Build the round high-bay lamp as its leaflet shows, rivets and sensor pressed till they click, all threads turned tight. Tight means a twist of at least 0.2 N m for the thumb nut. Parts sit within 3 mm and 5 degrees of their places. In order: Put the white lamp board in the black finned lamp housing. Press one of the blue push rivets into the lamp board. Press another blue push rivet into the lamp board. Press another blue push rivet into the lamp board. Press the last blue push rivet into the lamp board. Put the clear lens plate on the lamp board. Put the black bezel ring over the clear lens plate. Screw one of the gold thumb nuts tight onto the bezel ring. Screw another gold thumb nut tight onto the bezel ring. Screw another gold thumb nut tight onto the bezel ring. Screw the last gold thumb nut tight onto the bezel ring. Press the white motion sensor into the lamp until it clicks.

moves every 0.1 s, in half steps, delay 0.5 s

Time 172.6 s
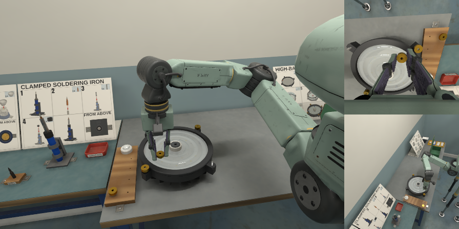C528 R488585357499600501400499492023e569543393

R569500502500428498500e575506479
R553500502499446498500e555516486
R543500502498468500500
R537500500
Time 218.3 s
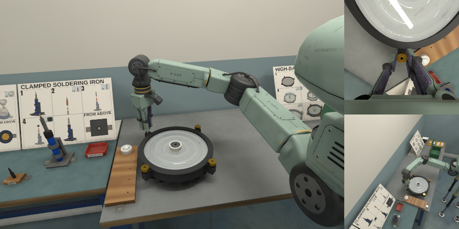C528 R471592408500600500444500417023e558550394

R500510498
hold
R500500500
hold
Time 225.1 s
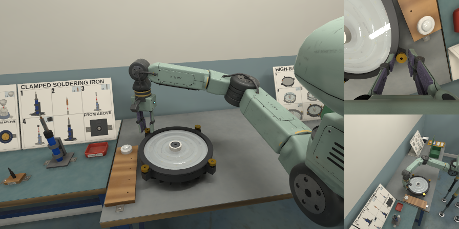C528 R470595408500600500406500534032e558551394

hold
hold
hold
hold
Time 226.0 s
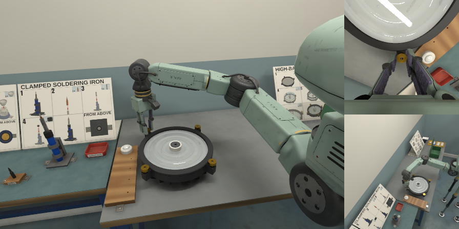C528 R471595408500600500428500431024e558552394

R498500500500620500500
R498500500500618500500
R498500500500618500500
R498500500500618500500
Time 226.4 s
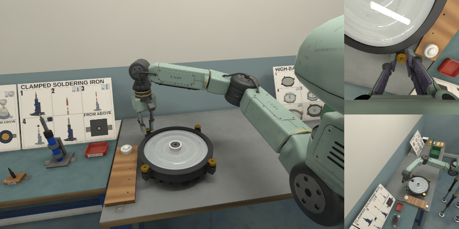C528 R471595408500600500408500461024e558551394

R498500500500618500500
R498500500500620500500
R498498500500618500500
R498498500500616500500
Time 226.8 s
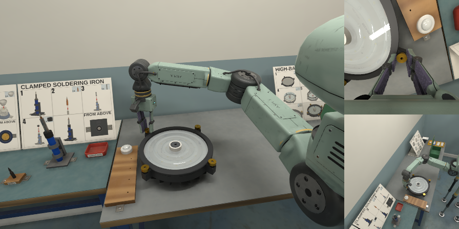C528 R471595408500600500411500546024e559548393

R500498500500618500500
R500498500500620500500
R500498500500618500500
R500498500502616500500
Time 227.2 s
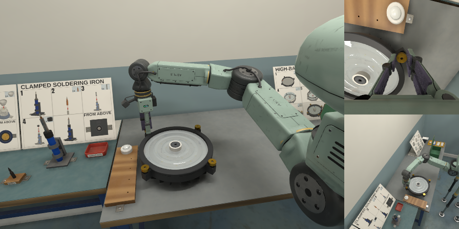C528 R471596408500600500481500598024e559544392

R500498500500618500500e496496499
R500498500500618500500
R500498500500616500500e499494498
R500498500500618500500e500506502
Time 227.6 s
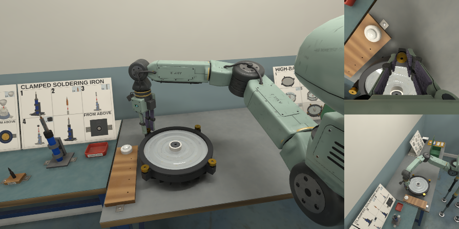C528 R471596408500600500565500576024e559540391

R500498500500616500500
R500498500500618500500
R500498500500618500500
R500498500500610500500
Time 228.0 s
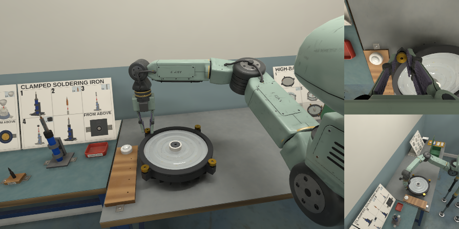C528 R470596408500600500600500499024e559538390

R500498500500570500500
R500498498500524500500
hold
hold
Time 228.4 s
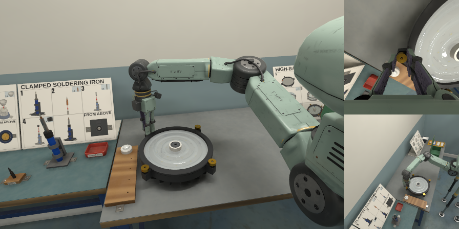C528 R470596408500600500571500429024e559536390

R500498500500500500510
R500498500500500500508
hold
hold
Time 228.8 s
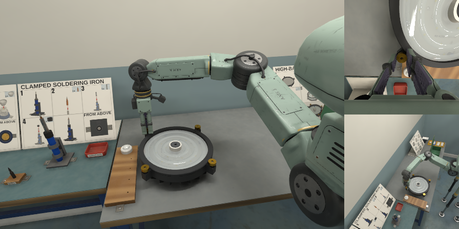C528 R471596408500600500514500401024e559533388

R500500500500496500500
R500500500500484500500
R500502500500464500500e500516508
R500502502500432500500
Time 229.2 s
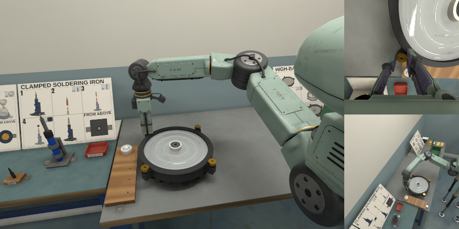C528 R470595408500600500514500401028e559533388

R500502502500402500500
R500500500500390500500
R500500498500388500500
R500500500500384498500
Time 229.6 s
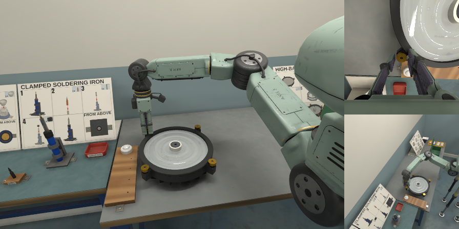C528 R470595408500600500517500401032e559533388

R500500500500386500500
R500500500500384500500
R500500500500386500500
R500500500500384500500
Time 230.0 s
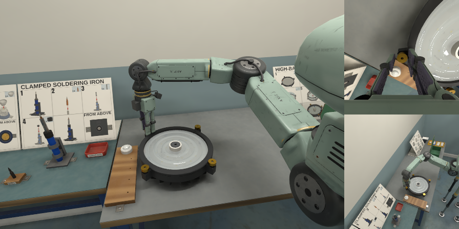C528 R470595408500600500575500434032e559538390

R500500500500384500500
R500502500500384500500
R500500500500384500500
R500500500500384500500
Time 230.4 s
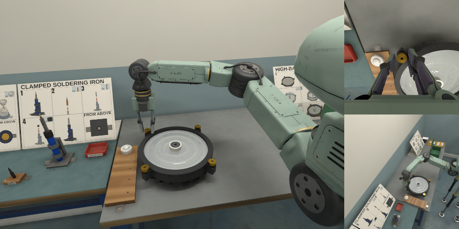C528 R471595408500600500599500514032e559542392

R500500500500384500500
R500500498500386500500
R500500500500386500500
R500500500500384500500
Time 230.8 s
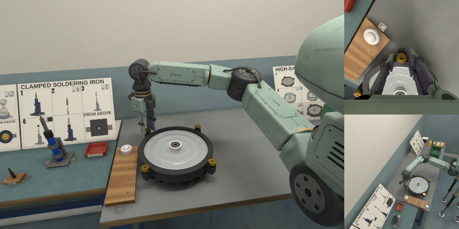C528 R471595408500600500563500578032e559546393

R500500500500386500500
R500500500500386500500
R500500500500386500500
R500500500500388500500
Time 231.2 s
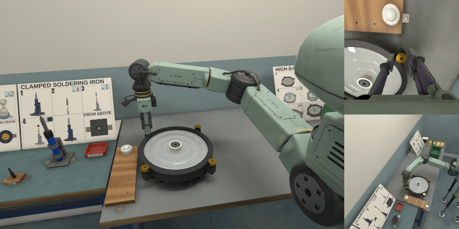C528 R470595408500600500471500596032e559549393

R500502500500384500500
R500500500500386500500e500490498
R500500500500396500487
R500498500500434500500
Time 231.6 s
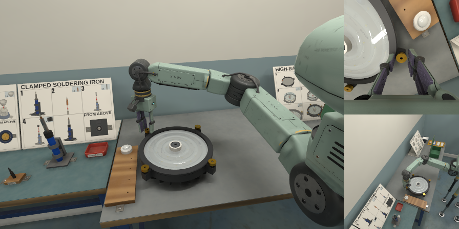C528 R471595408500600500408500538032e558551394

R500500500500474500500
hold
hold
hold
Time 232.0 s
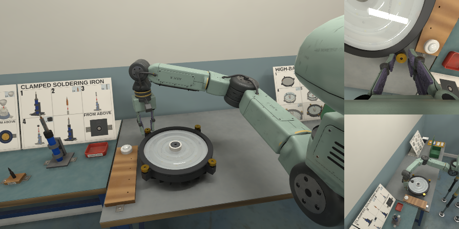C528 R470596408500600500410500456032e558552394

R498500500500510500493
R498500500500550500504
R498500500500594500500
R498500500500614500500
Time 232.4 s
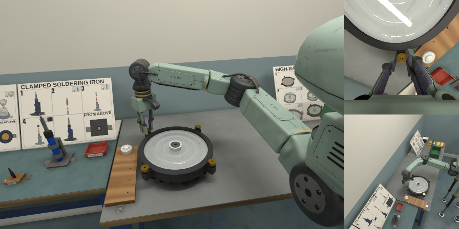C528 R471595408500600500428500431024e558551394

R498500500500618500500
R498500500500618500500
R498500500502620500500
R498500500502620500500
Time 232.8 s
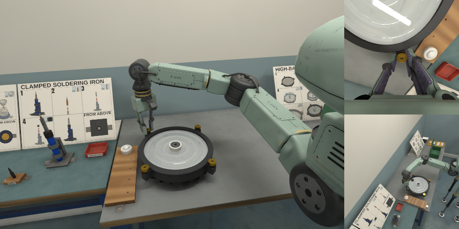C528 R471595408500600500412500452024e558551394

R498500500500618500500
R498500500500618500500
R498500501500620500500
R498500501500620500500
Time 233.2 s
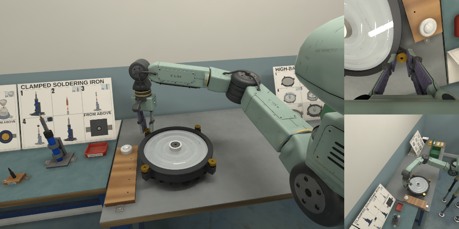C528 R471595408500600500407500537024e559548393

R498500501502620500500
R498500501502618500500
R498500501502616500500
R500500502502618500500
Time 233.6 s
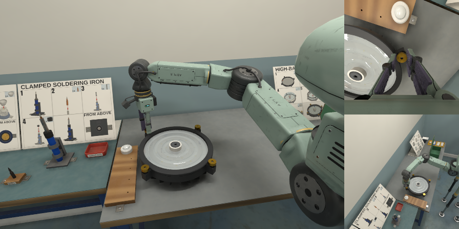C528 R471595408500600500470500595024e559545392

R500500502500620500500
R500500502500618500500e500500500
R500500502500618500500
R500500502502618500500e500498500
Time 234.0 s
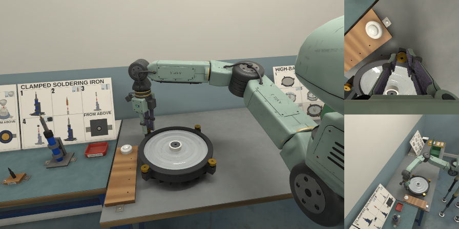C528 R471596408500600500555500584024e559541391

R500500500502616500500e500504502
R500500500500620500500
R500500500500618500500
R500500500500620500500
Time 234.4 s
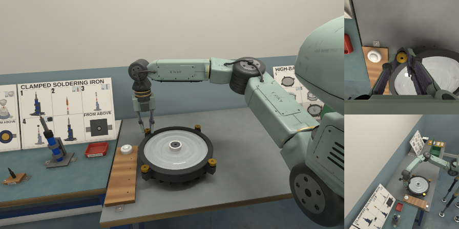C528 R470596408500600500600500509024e559538390

R500500500500608500500
R500500500500570500500
hold
R500498500500504500500
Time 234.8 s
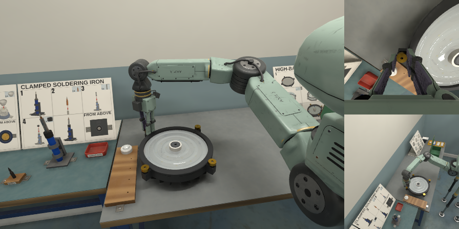C528 R470596408500600500570500428024e559538390

hold
hold
hold
hold
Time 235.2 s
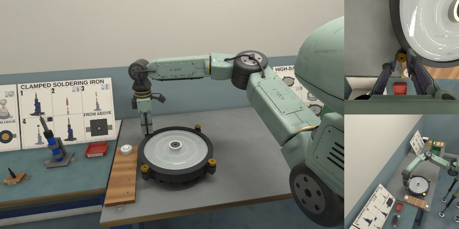C528 R470596408500600500515500401024e559533388

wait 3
R500496500500500500510
R500496500500500500508
hold
hold
R500502500
hold
R500502500500492500500
